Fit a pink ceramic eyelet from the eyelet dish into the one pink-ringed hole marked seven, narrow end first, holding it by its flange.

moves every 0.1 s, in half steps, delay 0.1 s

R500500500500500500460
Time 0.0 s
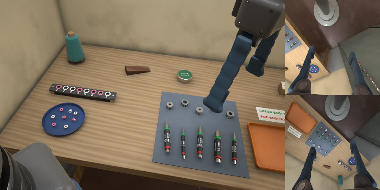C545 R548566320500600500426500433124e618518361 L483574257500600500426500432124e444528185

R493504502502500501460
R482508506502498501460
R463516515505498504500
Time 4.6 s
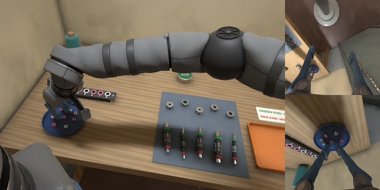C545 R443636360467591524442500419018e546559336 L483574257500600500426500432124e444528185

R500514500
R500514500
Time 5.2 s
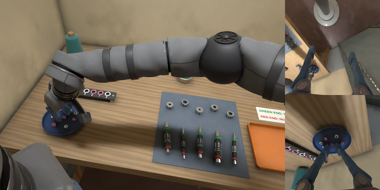C545 R443639360467591524442500419018e546561335 L483574257500600500426500432124e444528185

hold
R500506500
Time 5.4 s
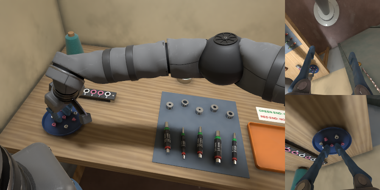C545 R443640360467591524442500419018e546562335 L483574257500600500426500432124e444528185

R500504500
R500506500
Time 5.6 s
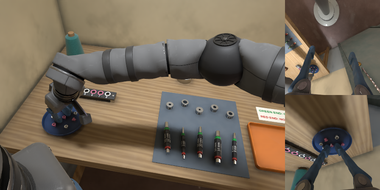C545 R443640360467591524442500419018e546562335 L483574257500600500426500432124e444528185

R500508500
R500500500
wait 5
R500500500500500500496
R500498500
R500498500500500500495
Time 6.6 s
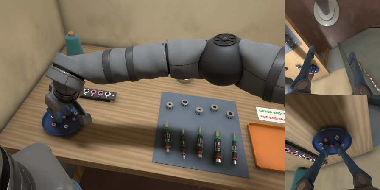C545 R443640360467591524442500419018e546562335 L483574257500600500426500432124e444528185

hold
hold
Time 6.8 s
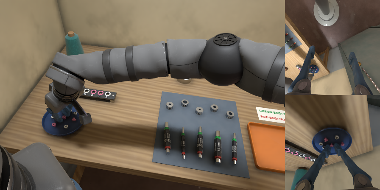C545 R443640360467591524442500419013e546562335 L483574257500600500426500432124e444528185

hold
hold
R502500501500500500496
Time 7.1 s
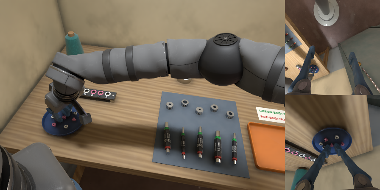C545 R443640360467591524442500419013e546562335 L483574257500600500426500432124e444528185

hold
hold
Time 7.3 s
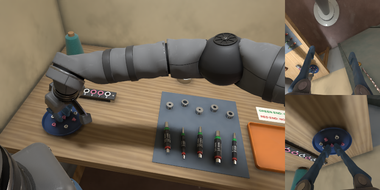C545 R443640360467591524442500419011e546562335 L483574257500600500426500432124e444528185

R500500500
R500500500500500500497
hold
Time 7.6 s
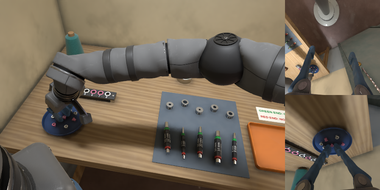C545 R443640360467591524442500419011e546562335 L483574257500600500426500432124e444528185

hold
R500492500
R500484500
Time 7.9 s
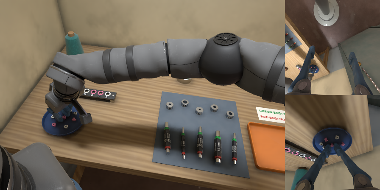C545 R443640360467591524442500419011e546562335 L483574257500600500426500432124e444528185

R500470503
R504460505
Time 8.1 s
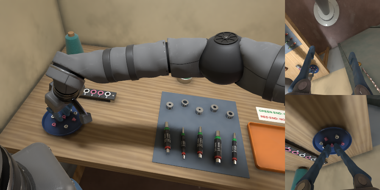C545 R443639360467591524442500419011e546561336 L483574257500600500426500432124e444528185

R515450517500502500500
R529446531500504500500
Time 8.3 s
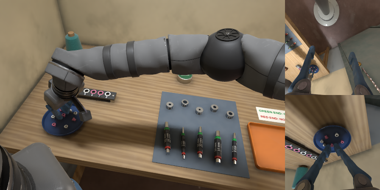C545 R443637360467591524442500419011e546559336 L483574257500600500426500432124e444528185

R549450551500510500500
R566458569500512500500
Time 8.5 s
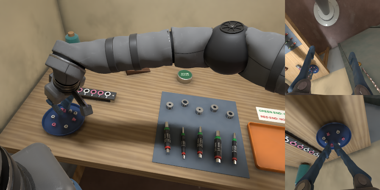C545 R445632362467591524441500419011e549557339 L483574257500600500426500432124e444528185

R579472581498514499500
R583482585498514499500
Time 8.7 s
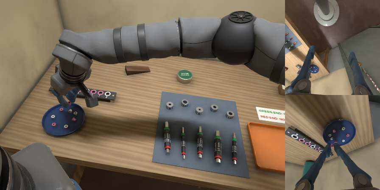C545 R450628367468591526438500421011e553554344 L483574257500600500426500432124e444528185

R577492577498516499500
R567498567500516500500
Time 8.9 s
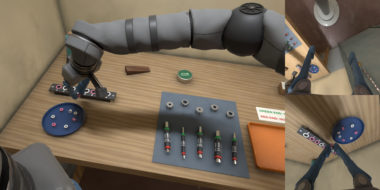C545 R457626375469591527435500424011e559552348 L483574257500600500426500432124e444528185

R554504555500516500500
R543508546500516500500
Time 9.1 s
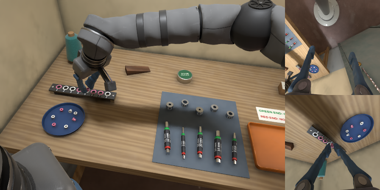C545 R463626380470591528432500427011e564551352 L483574257500600500426500432124e444528185

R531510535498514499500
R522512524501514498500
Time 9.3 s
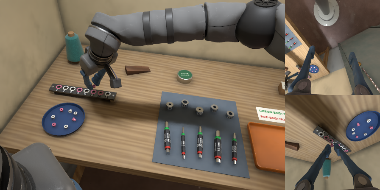C545 R467626385471591529429500430011e567551353 L483574257500600500426500432124e444528185

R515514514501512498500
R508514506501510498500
